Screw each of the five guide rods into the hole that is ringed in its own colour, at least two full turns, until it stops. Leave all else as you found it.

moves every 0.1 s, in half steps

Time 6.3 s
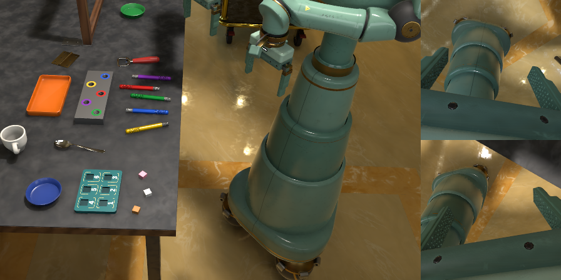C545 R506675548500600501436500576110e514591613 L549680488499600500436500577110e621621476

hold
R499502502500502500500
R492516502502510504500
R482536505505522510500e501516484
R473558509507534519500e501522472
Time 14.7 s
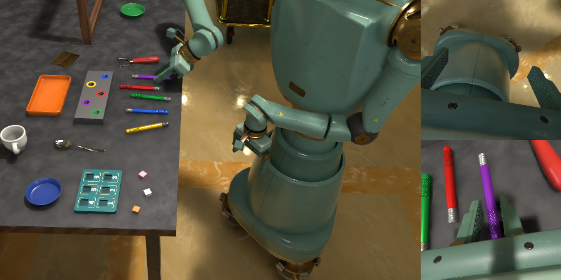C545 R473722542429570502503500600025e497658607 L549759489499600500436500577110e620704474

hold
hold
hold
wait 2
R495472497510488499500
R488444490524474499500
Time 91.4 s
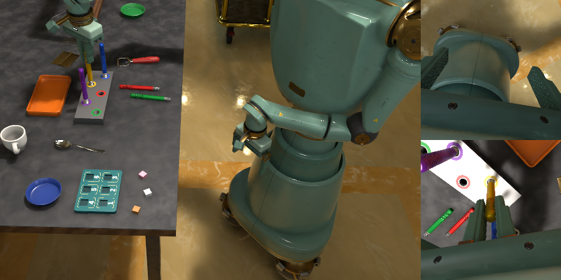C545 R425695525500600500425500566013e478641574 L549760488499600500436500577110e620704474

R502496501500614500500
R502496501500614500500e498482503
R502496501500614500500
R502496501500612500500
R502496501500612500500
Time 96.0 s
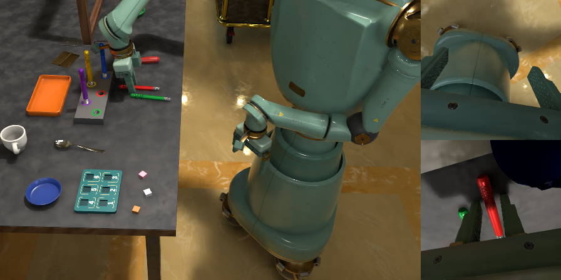C545 R456723529517598500503499600018e483648588 L549759488499600500436500577110e620704474

hold
hold
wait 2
R501474498496496509500
R497450498490494522500
R489438495483490541500
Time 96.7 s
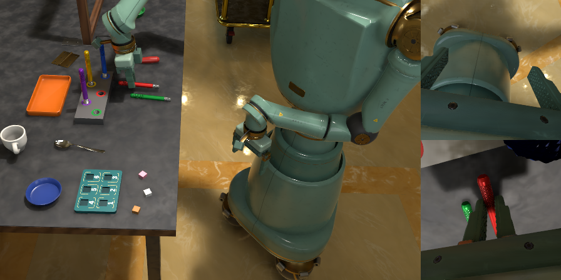C545 R456718528509600497500503600013e484646592 L549760488499600500436500577110e620704474

R482440488477486557500
R475444484476482566500
R471450482477482569500
R469456478479484572500
R468460477481486573500
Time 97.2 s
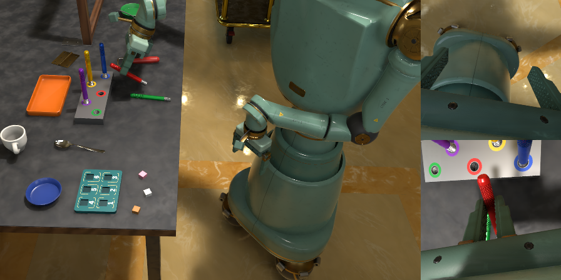C545 R449704524454585476479515597013e490641606 L549759488499600500436500577110e620704474

R463462476485488574500e506508509
R460464474487490575500
R454464468489492576500
R454470468491496573500
R460480474494498558500
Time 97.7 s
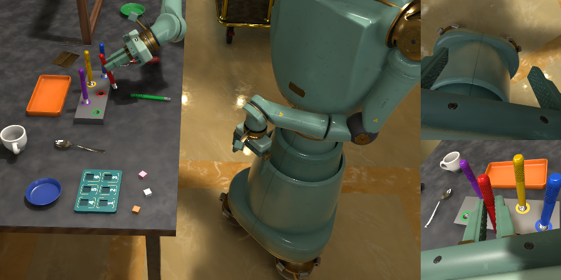C545 R437694517414535464463505593013e490648604 L549759488499600500436500577110e620704474

R471492482496500540500
R484500492498500522500
R494502498
hold
hold
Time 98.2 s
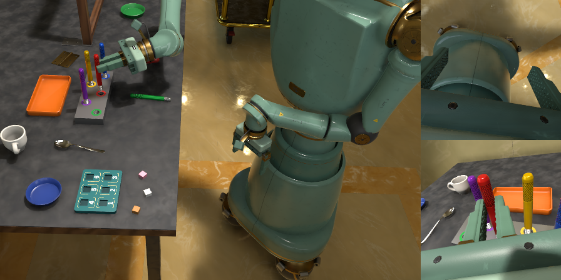C545 R433693514409518463462499592013e490653600 L549759489499600500436500577110e620704474

R500508500
R500516500
R500516500
R500512500
R500508500
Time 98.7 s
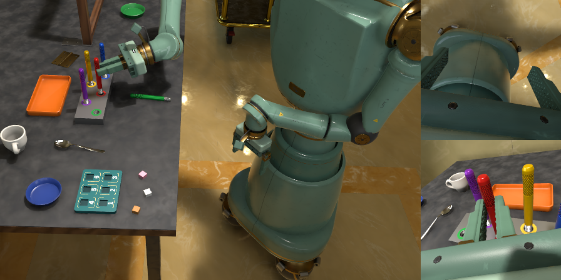C545 R433696514409518463462499592013e490655599 L549759488499600500436500577110e620704474

R502506501
R502504501
R500504500499502502500
R498502499500518500500
R498502499500534500500
